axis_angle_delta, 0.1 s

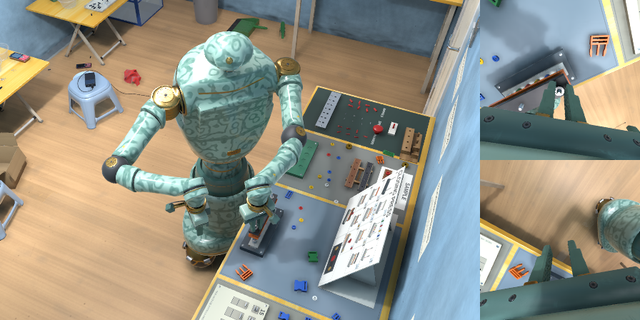R 492 -267 118, 0 0 -100, -100 -1 0, 27. L 571 -82 135, 0 0 -100, 6 -100 0, 15. Base. Camera 1425 -498 1479, -63 26 -73, 38 93 1

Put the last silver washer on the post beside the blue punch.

right position: 0.0 0.0 0.0
left position: 0.0 0.0 -0.5; gripper: 1.3
base: 0.0 0.0 0.0
